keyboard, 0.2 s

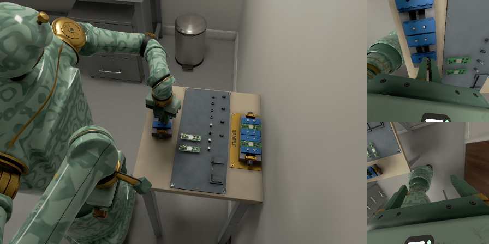R -148 649 229, 0 100 0, -13 0 -99, 110. L -59 886 594, 1 100 -1, 92 -1 -40, 7. Base. Camera 1804, 1 83 55, 100 -1 0

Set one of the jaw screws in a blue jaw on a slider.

L> f1 j1 x7
